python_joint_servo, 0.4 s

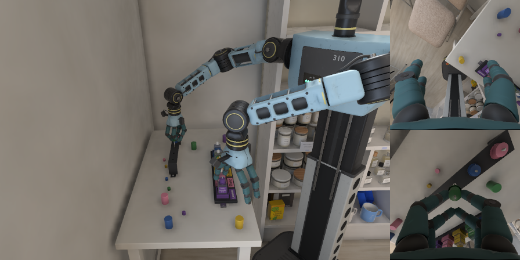R joints 12 77 -33 82 -101 67 -15, 391 -538 121, 0 -1 -100, -97 -24 0, 16, tips 18 -16 130, 19 16 131, -19 6 127, -19 -7 127. L joints 101 4 -120 69 -68 67 -32, 520 0 242, 0 0 -100, 0 -100 0, 112, tips 19 66 131, 19 -66 131, -19 -66 131, -19 66 131. Torso joints 895. Base. Camera 958 430 741, -51 -73 -46, -81 59 -4
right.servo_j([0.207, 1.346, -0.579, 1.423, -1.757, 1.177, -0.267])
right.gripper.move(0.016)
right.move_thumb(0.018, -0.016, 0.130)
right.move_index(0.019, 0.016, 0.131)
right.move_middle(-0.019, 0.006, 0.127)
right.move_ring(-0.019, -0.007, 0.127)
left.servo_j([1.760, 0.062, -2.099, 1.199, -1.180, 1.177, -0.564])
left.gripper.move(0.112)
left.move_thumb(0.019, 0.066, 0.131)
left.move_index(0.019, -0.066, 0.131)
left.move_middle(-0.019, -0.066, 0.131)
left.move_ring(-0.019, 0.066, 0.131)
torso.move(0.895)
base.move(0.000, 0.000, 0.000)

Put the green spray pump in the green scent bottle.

right.servo_j([0.149, 1.633, -0.578, 1.684, -1.562, 1.133, -0.648])
right.gripper.move(0.001)
right.move_thumb(0.019, -0.006, 0.127)
right.move_index(0.019, 0.000, 0.124)
right.move_middle(-0.019, 0.002, 0.125)
right.move_ring(-0.019, -0.002, 0.125)
left.servo_j([1.761, 0.063, -2.099, 1.201, -1.181, 1.176, -0.564])
